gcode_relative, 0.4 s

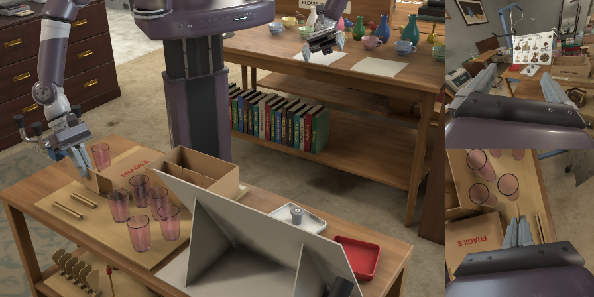R 425 -496 126, 44 21 -87, 45 -89 1, 6. L 349 250 304, 83 -56 -7, -54 -76 -37, 94. Base. Camera 1592 -537 796, -82 30 -49, 37 93 -5

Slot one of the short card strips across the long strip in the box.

T1 G91 G1 X52.4 Y34.4 Z34.3 A-1.5 B0.3 C-15.4 S3.7
T2 G91 G1 X0.1 Y0.5 Z-0.1
